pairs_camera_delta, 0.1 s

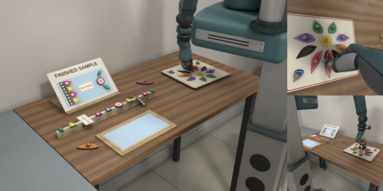R 205 -157 1601, 8 41 91, -11 91 -40, 0, tips 45 46 119, 21 45 120, 5 40 64. Base. Camera 671, 0 -88 -48

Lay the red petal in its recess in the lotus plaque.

position x=-1 y=+2 z=+1 rotation rx=+0.0 ry=-0.9 rz=-0.5 thumb thumb_x=-2 thumb_y=+1 thumb_z=+0 index index_x=+0 index_y=+0 index_z=+0 middle middle_x=+0 middle_y=+0 middle_z=+0 | base forward=+0 left=+0 turn_left=+0.0
